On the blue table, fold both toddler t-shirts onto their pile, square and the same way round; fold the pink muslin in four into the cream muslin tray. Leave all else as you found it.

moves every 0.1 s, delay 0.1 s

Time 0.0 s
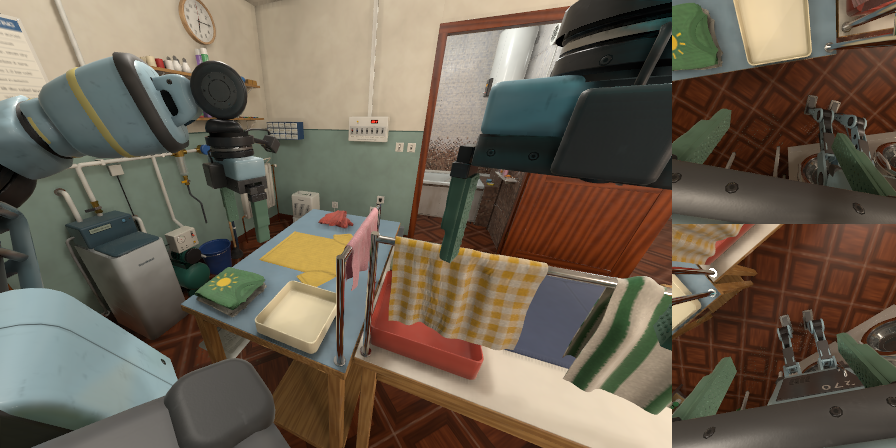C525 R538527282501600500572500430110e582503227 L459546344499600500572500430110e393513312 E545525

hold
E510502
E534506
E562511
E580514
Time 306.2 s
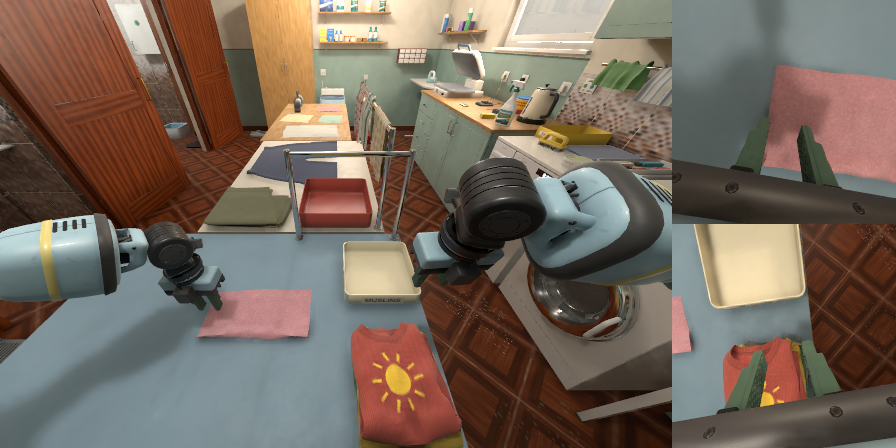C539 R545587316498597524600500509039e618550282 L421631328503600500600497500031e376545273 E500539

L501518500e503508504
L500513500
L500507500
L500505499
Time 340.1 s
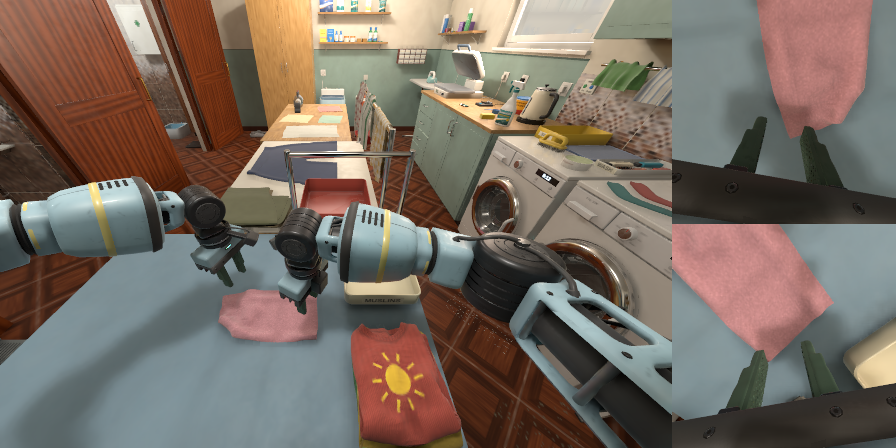C539 R485618322496600503551499586037e562563300 L437617342504600497459499409038e390542286 E500539

R502498484501517502503e508500500 L513497509500518499503
R501499488501516502500 L514498507500518499500
R500500491501516501500 L514500506499518499500
R500500493501515500500 L513501505499517499500e513501508
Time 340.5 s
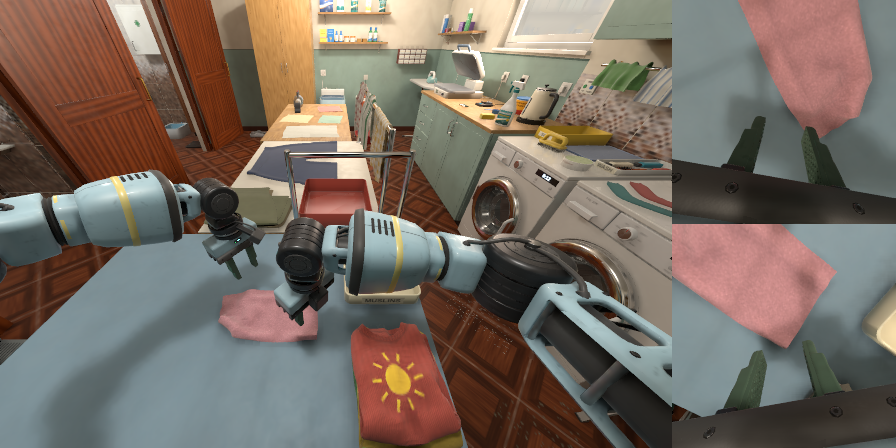C539 R486617316495600505569500573040e564564300 L442616345505600496438500422041e394542289 E500539

R498500493501515500500 L513500504499516499500e514499508
R498501494501515501500 L514500504499516499500
R498501494501515501503 L515500504499516500500
R498502495501515501500 L515502503499516500500
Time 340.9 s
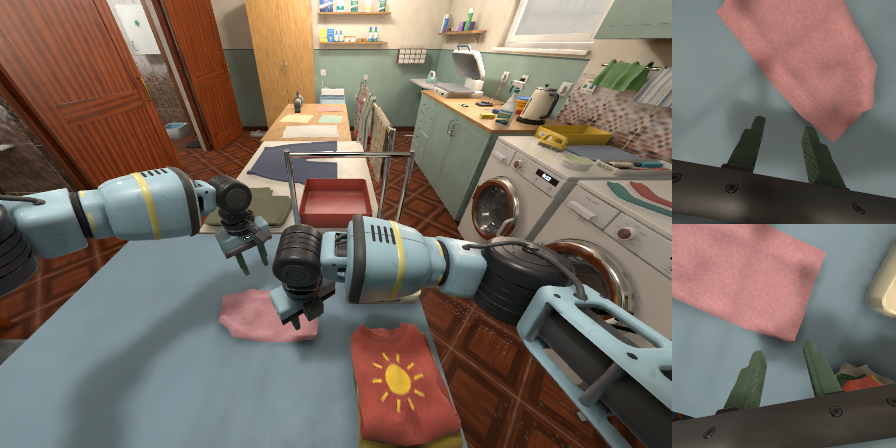C539 R485617313495600508583499555040e564565300 L447616348505600493420500439041e400543292 E500539

R497501496501514500500 L516499504499516499503
R497501496501514500500 L516500503499516499500
R497502497501515501500 L517500502499516499500
R498502498501515501500 L518500501499516500500
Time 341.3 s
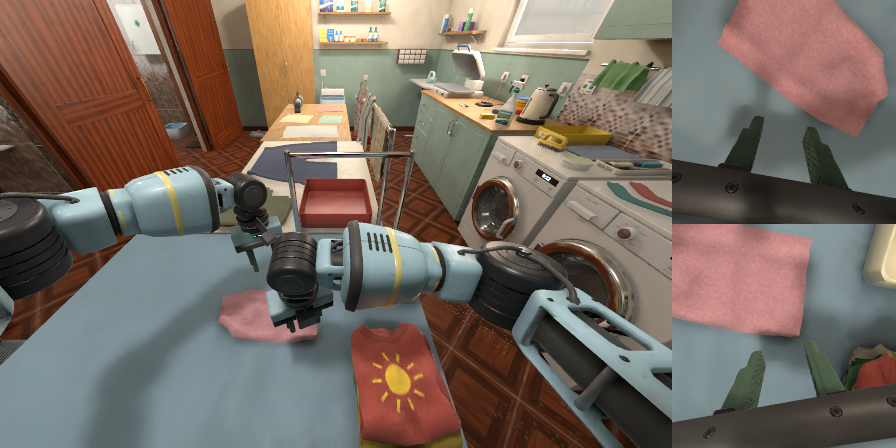C539 R484618311497599510593499536043e562567299 L454616349504599490408500460044e407545295 E500539

R498502499501513500500 L520500501499514500500
R497502501501511500500e496499501 L521502499500512500500e517500506
R497503502501509500500 L522504496500510499500e515500505
R498504504501507500500 L524506492499509499500e515502504
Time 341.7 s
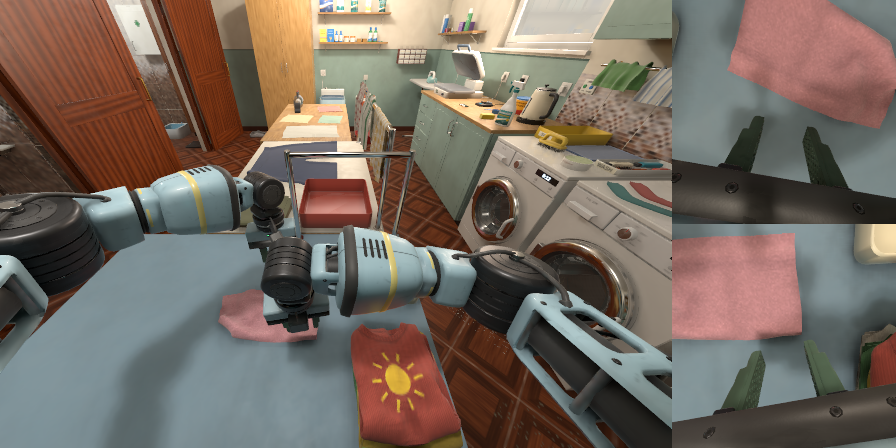C539 R483618311498599512599500515043e560567299 L464616349502599488402500482044e416545298 E500539

R498505505501507500503 L526508490499508500503
R498507506501507500500 L528512487499508500500
R497506506501506500500 L526511487500508500500
R498504506500505500500 L520508490500506500500
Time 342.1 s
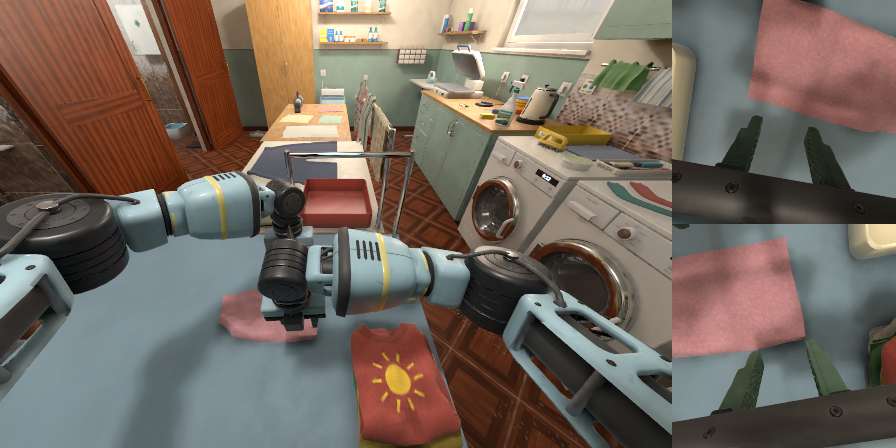C539 R482621313500599514600500505046e559568299 L473620345501599486400500493047e421547299 E500539

R499503504500503500500 L513505494500503500500
hold
hold
hold
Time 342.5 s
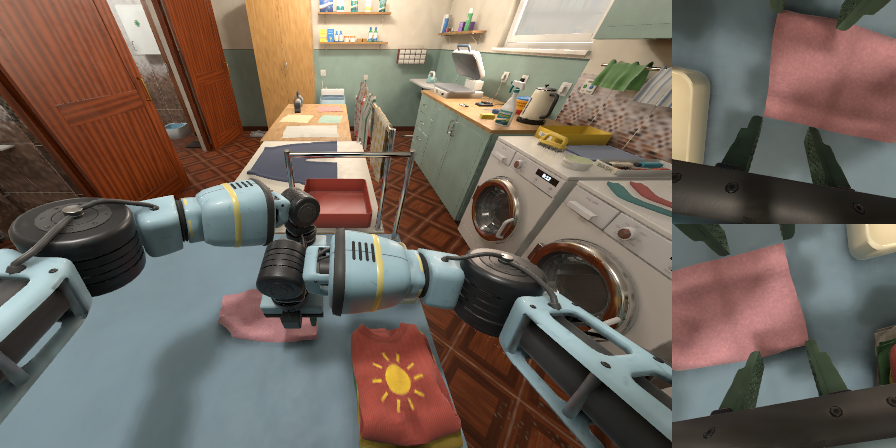C539 R482622315500599514600500501046e558569298 L479622342500599486400500499047e424549300 E500539

R499506500500499501500 L498506498
R498512501500498501505 L496512496500498500505
R498518501500497500500 L494519494500497500500
R497521500500496500500 L494521495500497500500e495507499
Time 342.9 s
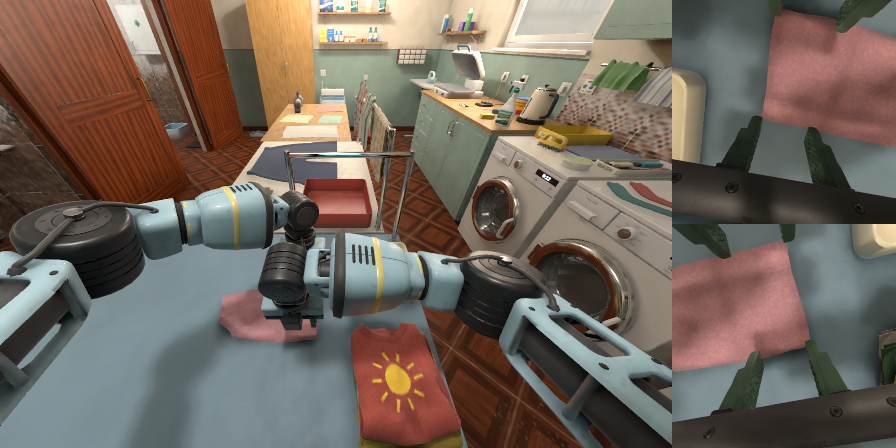C539 R481625315499599514600500503051e557571298 L478626341500599486400500497052e423551300 E500539

R498521500 L495521496500497500500e497507499
R499517501 L498517497
R499514501 L499514498
R500513501 L500512499
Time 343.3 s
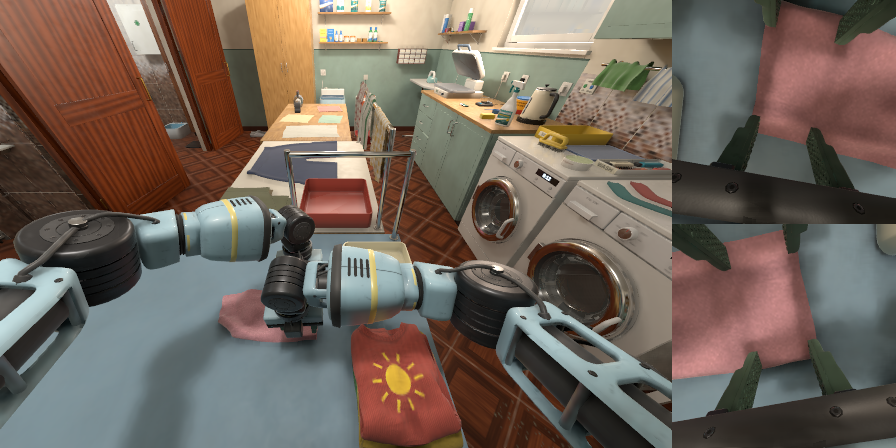C539 R481632315499599514600500505051e557574296 L477633340501599487400500494052e422554299 E500539

R500509501 L500508500
R500505500 L500505500
hold
L500504500
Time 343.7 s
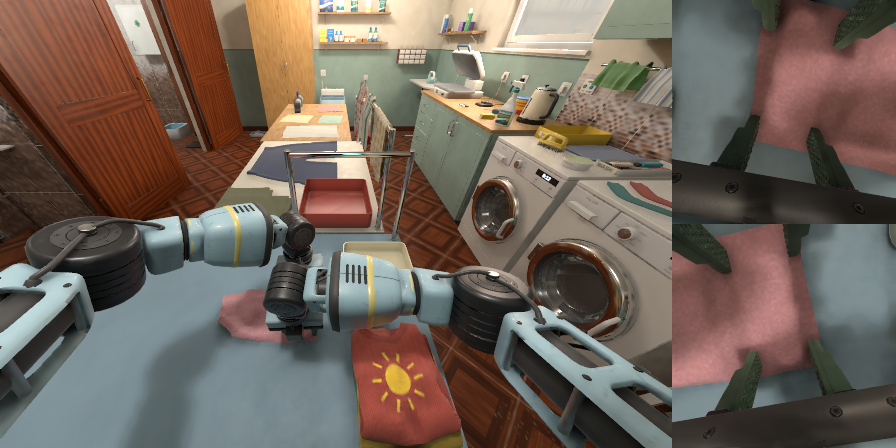C539 R481636316499599514600500506051e556576296 L477636340500599487400500494052e423556300 E500539

hold
hold
R499503500500500500493 L499504500499500499492
R499503500500500500490 L499504500499500499490
R499503500 L499504499500500499494
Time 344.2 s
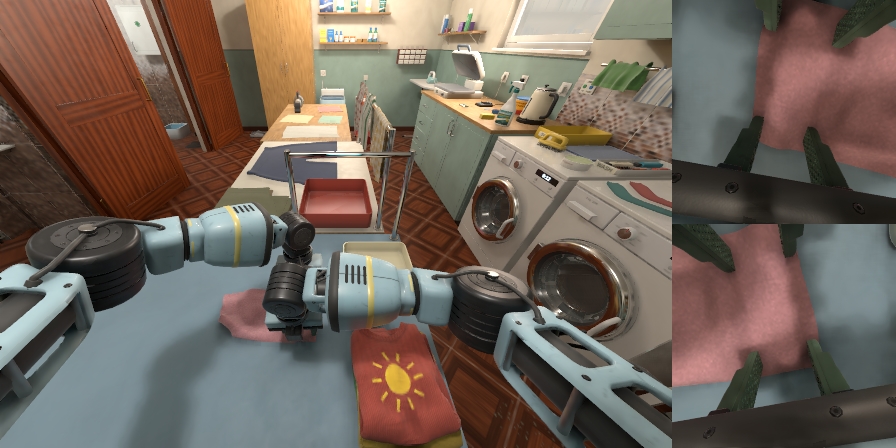C539 R480636316499599514600500506043e556576296 L476636340500599486400500494042e423556300 E500539

R499503500500500500490 L499504499500500500490
R499503500500500500490
R499503501 L499504500
hold
hold
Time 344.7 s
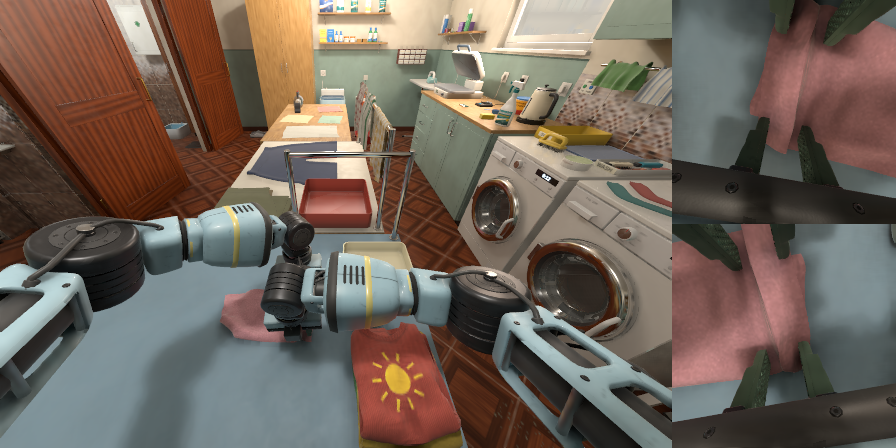C539 R480636316500599514600500506032e555576296 L476636340500599487400499494032e422556300 E500539

R499503500500500500495 L499504500499500499495
hold
R499503500499500500494 L499504500500500500494
L498504500
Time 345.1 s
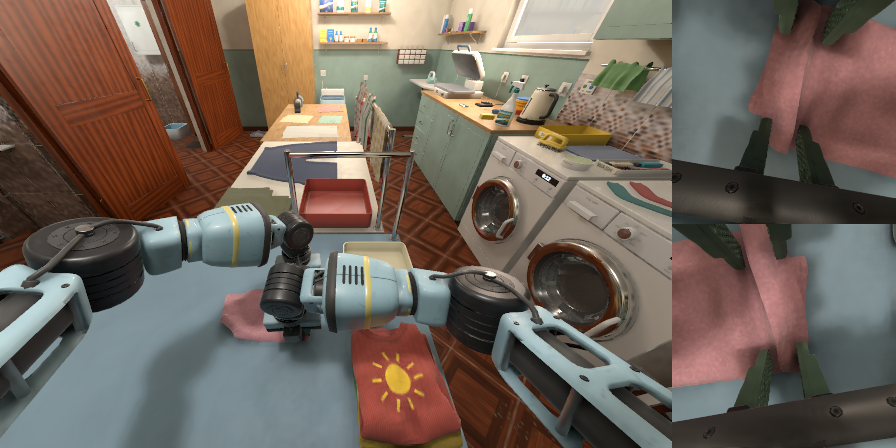C539 R480636316500599514600499506022e555576296 L476636340501599486400500494021e422556299 E500539

R499503500
hold
R499503500500500501494 L499504499499501500494
L498504499
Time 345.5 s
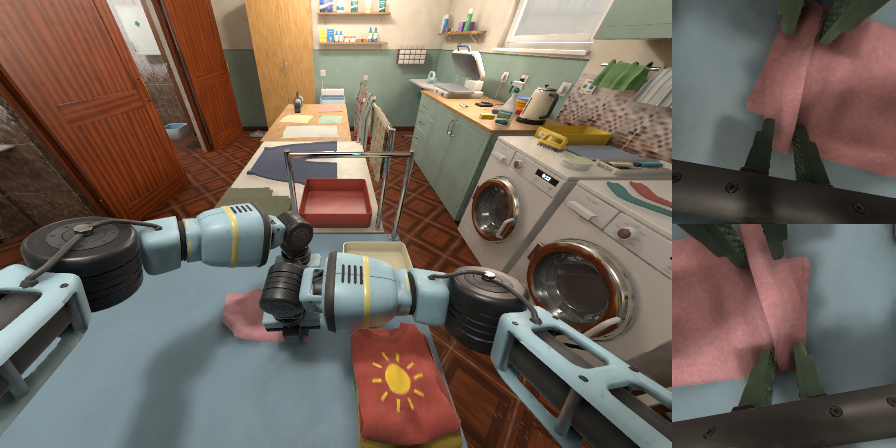C539 R479636315499599514600500506016e555576296 L476636340500599486400500494015e422556299 E500539

R499503501
hold
R499503500500500500492 L499504500500500500492
R499503500500500500492 L498504500500500500492
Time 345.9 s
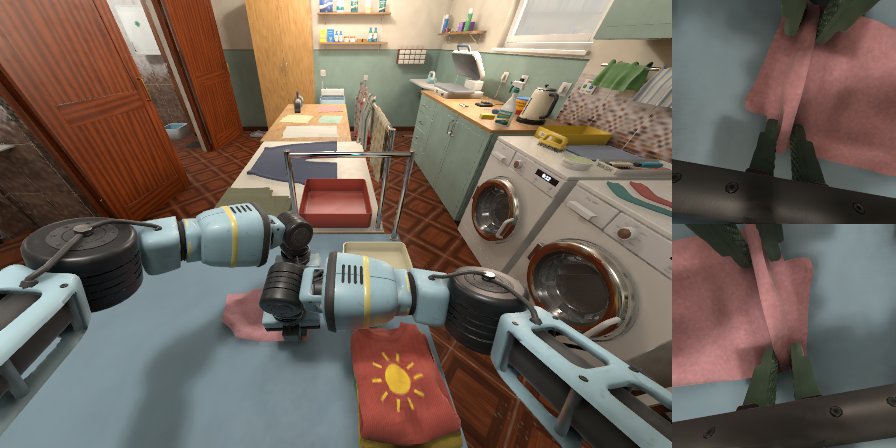C539 R479636316499599514600500506010e555576296 L475636340500599486400500495011e421556299 E500539

R499503500500500500495 L498504500500500500495
L498504500499500500495
R498503500 L498504500499500500495
hold
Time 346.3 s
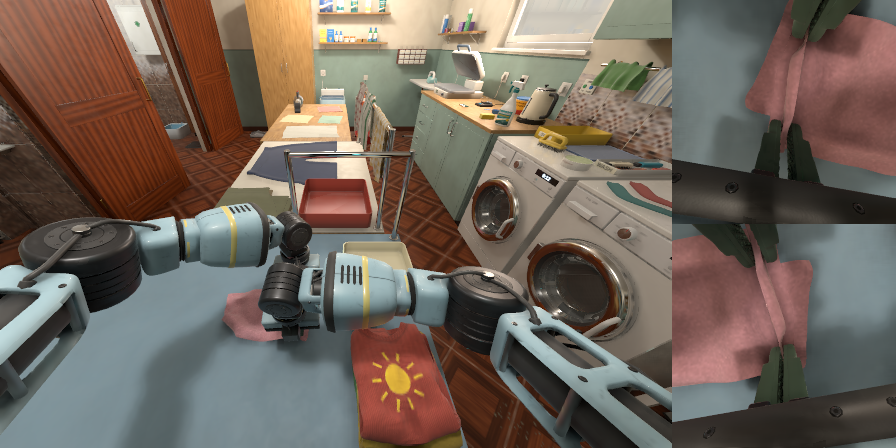C539 R479636316499599514600500506002e554576296 L475636340501599486400500495002e421556299 E500539

L497505500
hold
hold
hold
R499501499 L497502500
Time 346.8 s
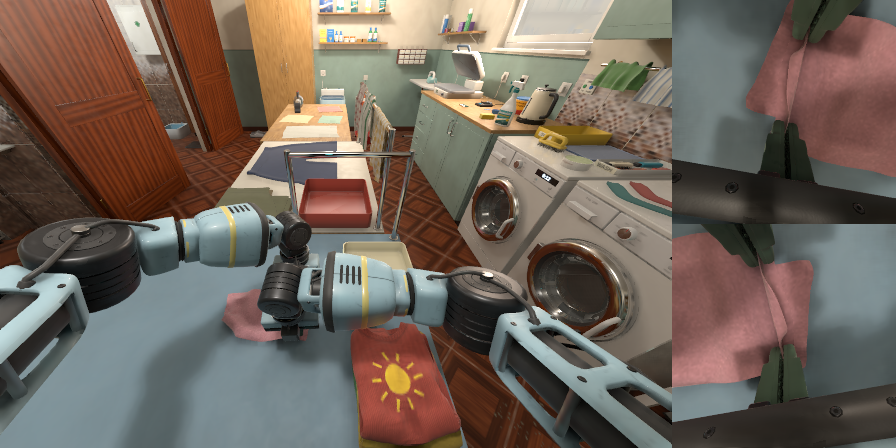C539 R478636316499599514600500506002e554576296 L475636340501599486400500495002e421556299 E500539

R498498499 L497499500
R497492500 L497494500
R497487500 L497488500
R497485499 L497485500e496488500
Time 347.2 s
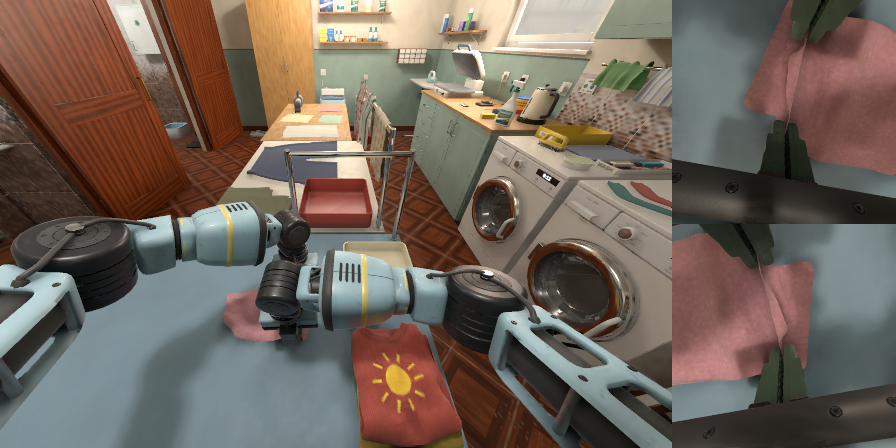C539 R478633315499599514600500506002e554575296 L474633339501599486400500495002e419554299 E500539

R496485499 L496485500
R495484500 L496484501
R495484500e495488503 L495484501
R494483500 L494482501
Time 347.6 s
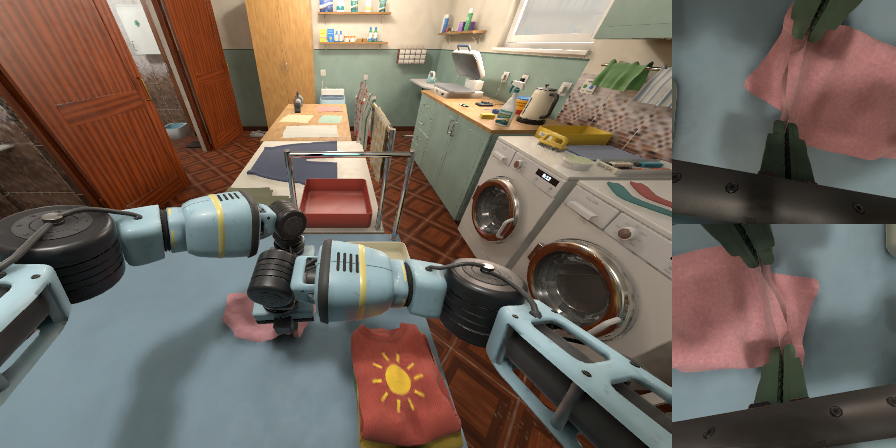C539 R476626315499599514600500506002e552571297 L472626339501599486400500495002e417550298 E500539

R493482499 L493482500
R493485499 L494485500
R494488500 L495489500
R497494500 L497494500
